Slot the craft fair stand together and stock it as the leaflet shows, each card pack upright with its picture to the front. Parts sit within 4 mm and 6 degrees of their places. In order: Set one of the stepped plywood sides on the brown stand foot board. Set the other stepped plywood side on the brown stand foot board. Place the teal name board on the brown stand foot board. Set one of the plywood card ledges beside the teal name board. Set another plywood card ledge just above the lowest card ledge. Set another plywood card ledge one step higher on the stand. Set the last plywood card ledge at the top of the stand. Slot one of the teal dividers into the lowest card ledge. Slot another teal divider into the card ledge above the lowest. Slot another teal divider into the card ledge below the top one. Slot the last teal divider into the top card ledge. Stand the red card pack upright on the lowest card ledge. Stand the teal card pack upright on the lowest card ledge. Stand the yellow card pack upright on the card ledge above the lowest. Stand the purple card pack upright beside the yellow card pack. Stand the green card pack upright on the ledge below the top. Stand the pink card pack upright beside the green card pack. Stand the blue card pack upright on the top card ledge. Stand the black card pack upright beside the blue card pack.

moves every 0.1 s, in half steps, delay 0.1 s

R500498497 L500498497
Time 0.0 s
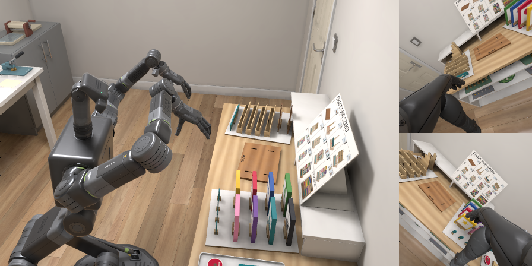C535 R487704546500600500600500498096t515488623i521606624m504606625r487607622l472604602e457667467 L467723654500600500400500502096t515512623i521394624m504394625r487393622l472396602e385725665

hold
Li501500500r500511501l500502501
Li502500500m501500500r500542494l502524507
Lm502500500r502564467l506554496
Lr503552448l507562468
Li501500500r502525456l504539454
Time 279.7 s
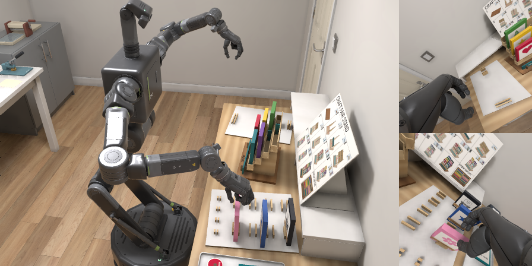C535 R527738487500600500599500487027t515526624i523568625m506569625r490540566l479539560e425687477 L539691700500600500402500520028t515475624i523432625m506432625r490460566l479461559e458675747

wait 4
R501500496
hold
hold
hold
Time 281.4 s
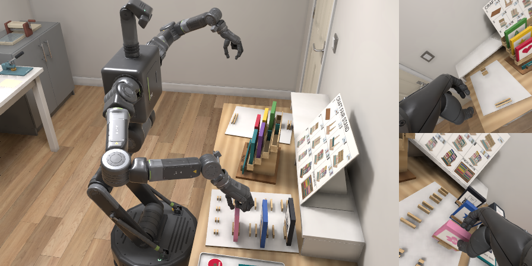C535 R527747487500600500599500487027t515526624i523568625m506569625r490540566l479539560e426690478 L539691700500600500402500520028t515475624i523432625m506432625r490460566l479461559e458675747

Rt500503500i500498500m500497500
Rt500505500i500495500m500495500
hold
Rt500504500i500495500m500495500
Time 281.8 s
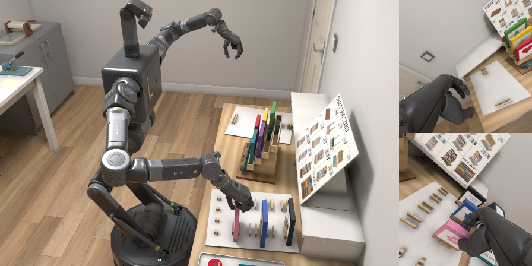C535 R527747487500600500599500487021t515529624i523565625m506565625r490540566l479539560e426690478 L539691700500600500402500520028t515475624i523432625m506432625r490460566l479461559e458675747

Rt500504500i500495500m500495500
Ri500495500m500495500
Rt500504500i500495500m500495500
Rt500503499i500499499m500499499
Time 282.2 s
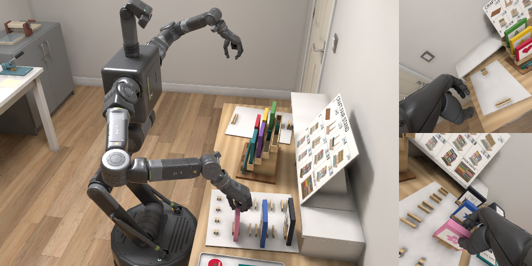C535 R527747487500600500599500487013t515531625i524560626m506560626r490540566l479539560e426690478 L539691700500600500402500520028t515475624i523432625m506432625r490460566l479461559e458675747

Rt501510497i499496498m500497498r500500498l500500498
Rt502518494i499494497m500494496r500500497
Rt502519493i499491497m499492496l501500497
Rt502518494m499491496r500500497l501500497
Rr500500497
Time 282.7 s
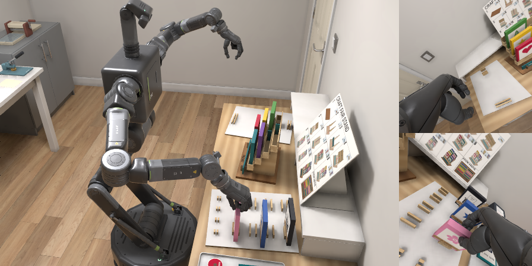C535 R527747487500600500599500487011t515534624i524560625m507560625r490540563l479539558e426690478 L539691700500600500402500520028t515475624i523432625m506432625r490460566l479461559e458675747

Ri498491497l500500498
Rm500492497r500500497l500500498
hold
R500488500r500501497l500501498
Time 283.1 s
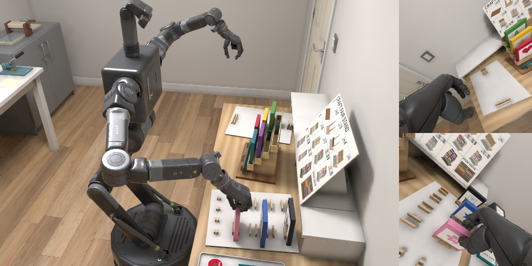C535 R527747487500600500599500487011t515534624i524559625m506560625r490540560l479539554e426690478 L539691700500600500402500520028t515475624i523432625m506432625r490460566l479461559e458675747

R500472500
R502450501
R502430504r499501498l500501498
R508416516500502500500
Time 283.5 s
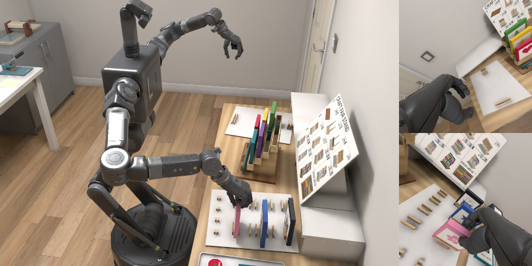C535 R527741487500600500599500487011t515534624i524559625m507560625r490541558l479540553e426688478 L539691700500600500402500520028t515475624i523432625m506432625r490460566l479461559e458675747

R516406532
R526408549502502501500r500502499l500501499
R532410561500504500500e557496507
R538412573e569496511
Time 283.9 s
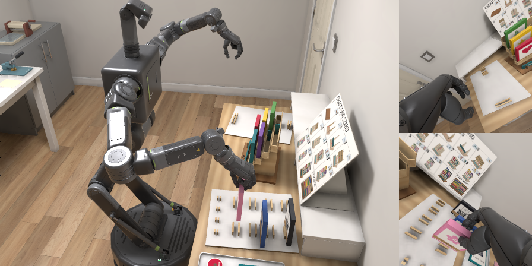C535 R531723494500600500599500486011t515534624i524559625m507560625r490543556l478542551e430687478 L539691700500600500402500520028t515475624i523432625m506432625r490460566l479461559e458675747

R540408580500504500500
R544404582500504500500
R544402585500506500500
R544408582
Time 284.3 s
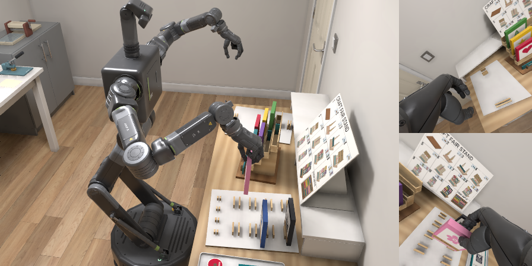C535 R539705510501600500599499483011t515534624i524559625m507560625r490543556l478542551e445686481 L539691700500600500402500520028t515475624i523432625m506432625r490460566l479461559e458674747

R540416580500504500500
R539430579500504500500
R540440580500504500500
R543452587500504500500
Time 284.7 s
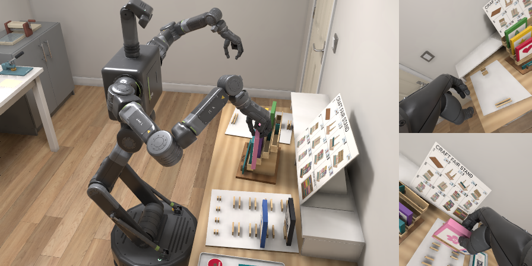C535 R547690526500600500598500480011t515534624i524559625m507560625r490543556l478542551e464681490 L539691700500600500402500520028t515475624i523432625m506432625r490460566l479461559e458674747

R545464591498504499500e571466558
R547478597500506497500e572474568
R549488601501506498500e568476573
R553496607501506498500
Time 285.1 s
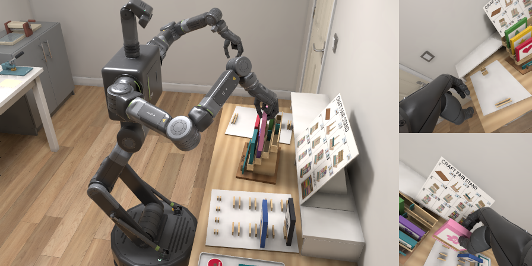C535 R556683545501600499597499476011t515534624i524559625m507560625r490543556l478542551e479675502 L539691700500600500402500520028t515475624i523432625m506432625r490460566l479461559e458674747

R555498608498506499500
R551506603500506497500
R544524592
R531544563501504498500
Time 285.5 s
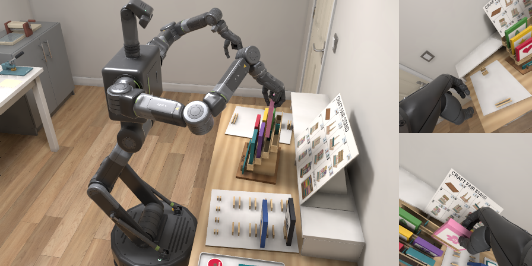C535 R567684567501600499596499472011t515534624i524559625m507560625r490543556l478542551e492671520 L540691701500600500402500520028t515475624i523432625m506432625r490460566l479461559e458675747

R513554530
R502546504
R495526496
hold
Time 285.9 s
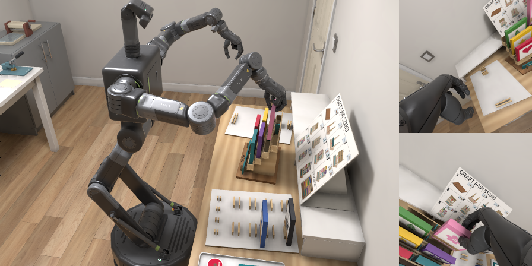C535 R570694573501600499596499471011t515534624i524559625m507560625r490543556l478542551e495676527 L540691700500600500402500520028t515475624i523432625m506432625r490460566l479461559e458674747

hold
hold
hold
hold
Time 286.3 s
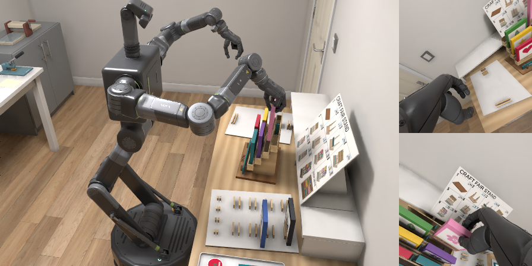C535 R570695573501600500596498471011t515534624i524559625m507560625r490543556l478542551e495676526 L540691701500600500402500520028t515475624i523432625m506432625r490460566l479461559e458675747

R496496495
hold
R495496496
hold
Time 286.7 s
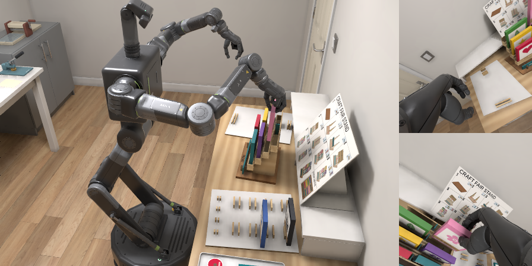C535 R570694573501600500596498471011t515534624i524559625m507560625r490543556l478542551e495676526 L540691700500600500402500520028t515475624i523432625m506432625r490460566l479461559e458675747

hold
hold
R488506499500498500500
R482516501498496499500
R483528500
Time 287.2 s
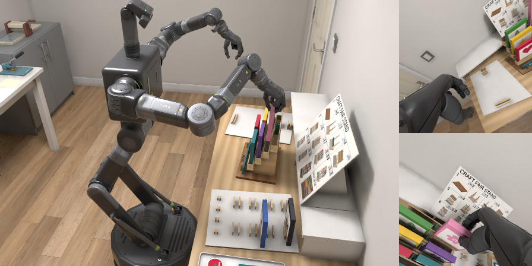C535 R569695573501600500596498472011t515534624i524559625m507560625r490543556l478542551e494677526 L540691701500600500402500520028t515475624i523432625m506432625r490460566l479461559e458675747

R491534498
R500538497
R504538498e497514498
R504534498
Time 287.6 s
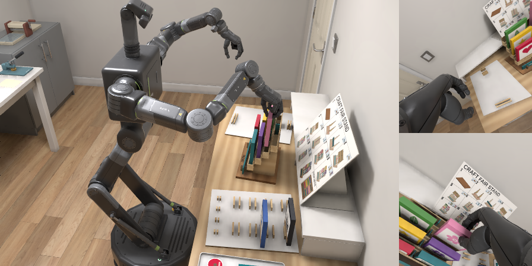C535 R568702573502600499596498473011t515534624i524559625m507560625r490543556l478542551e493681524 L539691700500600500402500520028t515475624i523432625m506432625r490460566l479461559e458675747

R502530497
R498526496
R497522498
hold
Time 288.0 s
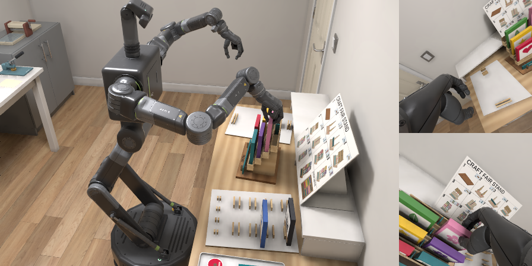C535 R569709573502600499596498473011t515534624i524559625m507560625r490543556l478542551e492684523 L540691700500600500402500520028t515475624i523432625m506432625r490460566l479461559e458674747

R497504498
hold
hold
R498502499502500501500
R497508498
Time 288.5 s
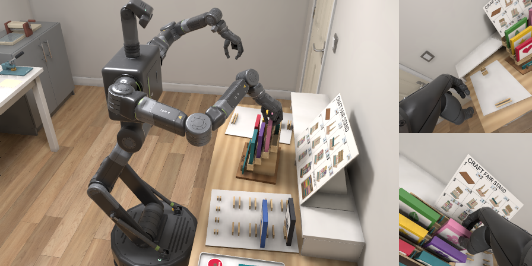C535 R568710573502600499596498473011t515534624i524559625m507560625r490543556l478542551e492685523 L540691700500600500402500520028t515475624i523432625m506432625r490460566l479461559e458674747

R497512498
R497514498
R498514499
R498514499t501513496i499494498m499493497
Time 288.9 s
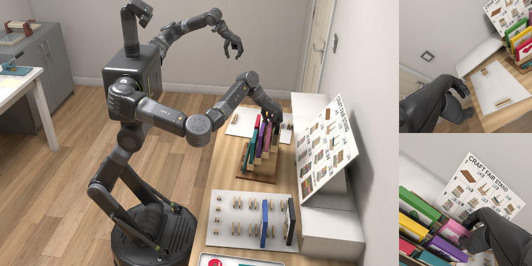C535 R568713573501600499596499473011t515534624i524559625m507560625r490543556l478542551e492687523 L540691700500600500402500520028t515475624i523432625m506432625r490460566l479461559e458674747

R497508498t500504499i500498499m500498499
Rt500499500i500501500m500501500
R497502498t500499500i500501500m500502500
Rt500498500i500502500m500502500
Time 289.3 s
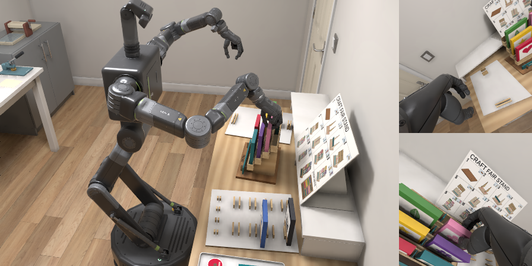C535 R568715573501600500596498473012t515532624i524560625m506560625r490543556l478542551e491688523 L539691701500600500402500520028t515475624i523432625m506432625r490460566l479461559e458674747

Rt500498500i500503500m500503500
Rt500494500i500506500m500506500r500499501l500499501
Ri500506500m500506500r500499502
Rr500498506l501498505
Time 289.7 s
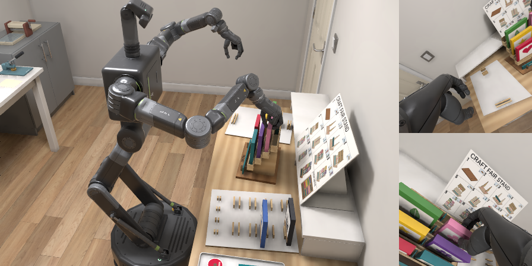C535 R568715573501600499596499473019t515529624i524564625m506564625r490543556l478542551e491688523 L540691700500600500402500520028t515475624i523432625m506432625r490460566l479461559e458674747

Rr500499504l501499504
Rr500498507l501499506
Rr500499505
Rl500499504
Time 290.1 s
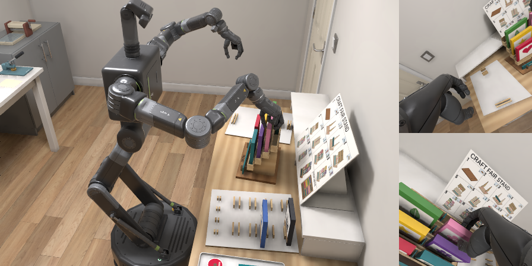C535 R568715573501600499596499473027t515526624i524568625m506568625r490541561l478540556e491688523 L539691700500600500402500520028t515475624i523432625m506432625r490460566l479461559e458674747

Rr500500502l500500502
Rl500500501
hold
R497486498
R497466498
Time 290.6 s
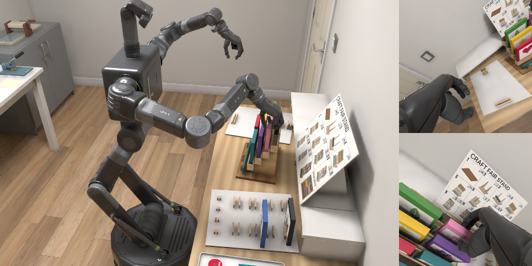C535 R568715573501600499596499473027t515525624i524568625m506568625r490540566l478539559e491688523 L540691700500600500402500520028t515475624i523432625m506432625r490460566l479461559e458674747

R497444488
R493430470
R486440442
R479468417502498501500e469486442
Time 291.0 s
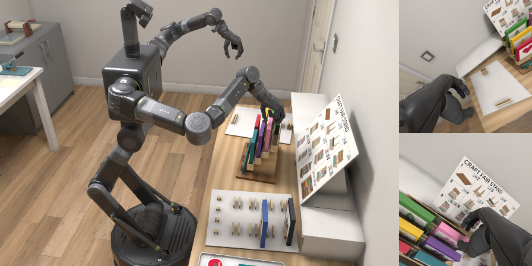C535 R568704569502600499596498473027t515525624i524568625m506568625r490540566l478539559e492684522 L540691701500600500402500520028t515475624i523432625m506432625r490460566l479461559e458674747

R476504398502496501500
R475524389500494500500
R475536387500494500500
R474538384500494500500
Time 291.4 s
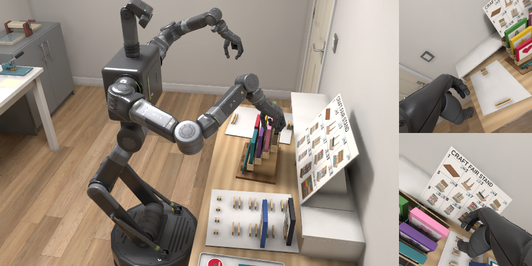C535 R564706549501600500597499476027t515525624i524568625m506568625r490540566l478539559e484684509 L539691700500600500402500520028t515475624i523432625m506432625r490460566l479461559e458674747

R474540381502496501500
R472540380502496501500e430510440
R473540378500496500500
R473540378500494500500
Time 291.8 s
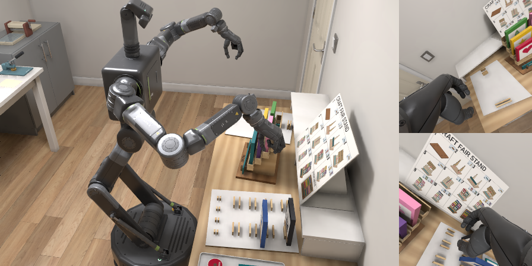C535 R559714526500600500598500479027t515525624i524568625m506568625r490540566l478539559e470688496 L539691700500600500402500520028t515475624i523432625m506432625r490460566l479461559e458675747

R473542378500494500500
R474540381500496500500
R474538384500496500500
R477536393500496500500
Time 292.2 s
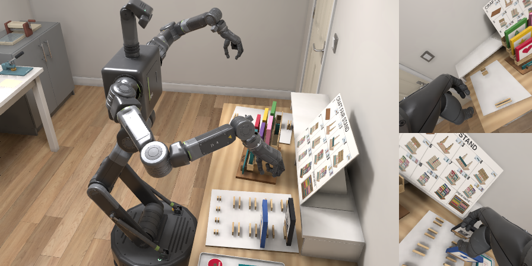C535 R555722502500600500598500482027t515525624i524568625m506568625r490540566l478539559e457690488 L539691700500600500402500520028t515475624i523432625m506432625r490460566l479461559e458675747

R478540402500496500500
R480546410500496500500
R484554431
R491558461e488510499
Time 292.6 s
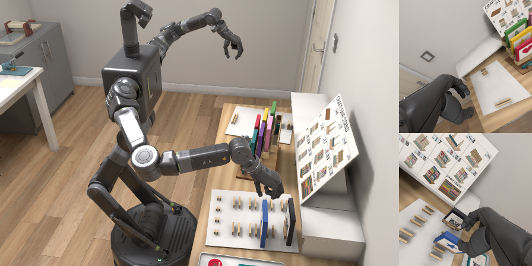C535 R551731483500600501599500485027t515525624i524568625m506568625r490540566l478539559e450691484 L539691700500600500402500520028t515475624i523432625m506432625r490460566l479461559e458675747

R497544488
R498522499
hold
R499498502
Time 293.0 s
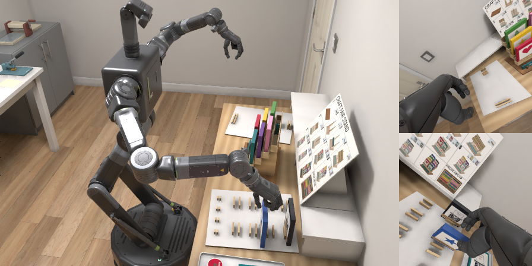C535 R550738480500600501599500485027t515525624i524568625m506568625r490540566l478539559e448693484 L539691700500600500402500520028t515475624i523432625m506432625r490460566l479461559e458674748

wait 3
R500498500
R502498501
hold
hold
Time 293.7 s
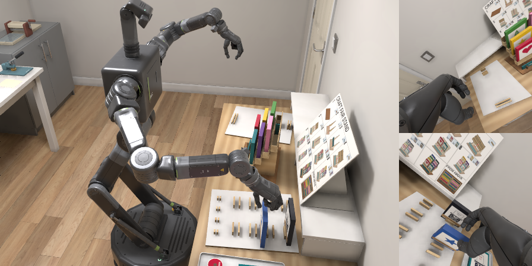C535 R551738480500600500599500485027t515525624i524568625m506568625r490540566l478539559e448693484 L539691700500600500402500520028t515475624i523432625m506432625r490460566l479461559e458674748

hold
R498510499
R498522496
R498530496
R500528497
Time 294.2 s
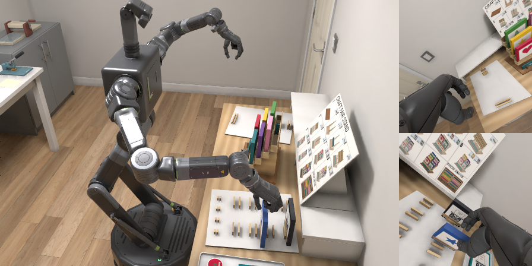C535 R550741480500600500599500485027t515525624i524568625m506568625r490540566l478539559e448694485 L539691700500600500402500520028t515475624i523432625m506432625r490460566l479461559e458674748

R500528500
R500524500
R497516500
hold
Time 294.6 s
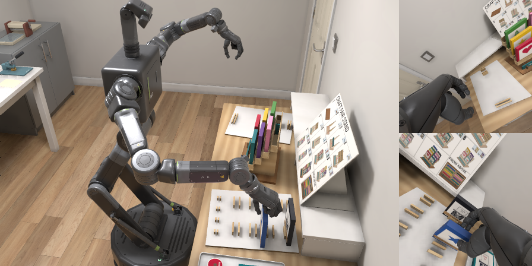C535 R551747480500600501599500485027t515525624i524568625m506568625r490540566l478539559e449696485 L539691700500600500402500520028t515475624i523432625m506432625r490460566l479461559e458674748

hold
Rt500502500i500498500m500498500
R500498500t500505500i500496500m500495500
hold
Rt500504500i500496500m500495500
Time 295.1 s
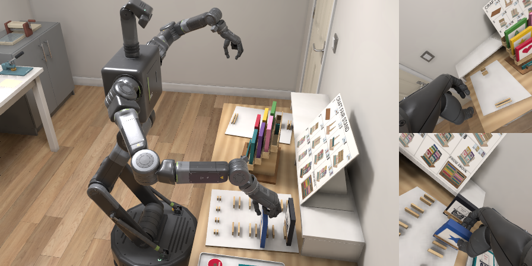C535 R550747480500600500599500485024t515527624i524566625m506566625r490540566l478539559e448696485 L539691700500600500402500520028t515475624i523432625m506432625r490460566l479461559e458674748

Rt500504500i500496500m500495500
Ri500496500m500495500
Rt500504500i500496500m500495500
Rt500499500i500496500m500500499
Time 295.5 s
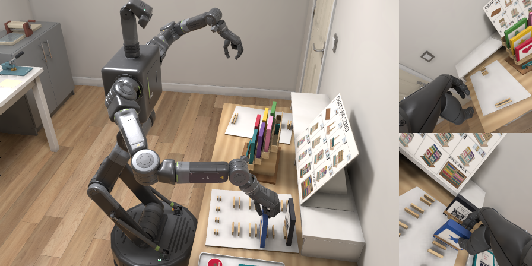C535 R550747480500600500599500485014t515532624i524561625m506561626r490540566l478539559e448696485 L539691700500600500402500520028t515475624i523432625m506432625r490460566l479461559e458674748

Ri500495500m500501500
Rt500506499i499499500m500497499
Rt501514496i499497498m499493498r500500498l501500498
Rt502521493i498494497m499490496r500500497
